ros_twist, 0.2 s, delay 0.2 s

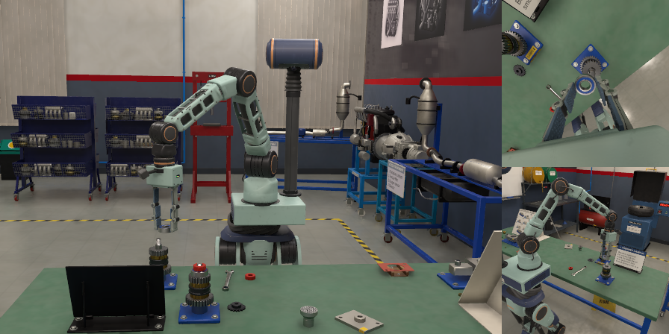R 403 -336 197, 0 1 -100, -50 -87 -1, 46. Base. Camera 1978 -226 628, -98 9 -16, 9 100 2

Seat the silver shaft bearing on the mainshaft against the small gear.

twist: {linear: {x: 0.003, y: -0.010, z: -0.033}, angular: {x: 0.00, y: 0.00, z: 0.00}}
gripper: {position: 0.036}
cmd_vel: {linear: {x: 0.000, y: 0.000}, angular: {z: 0.00}}
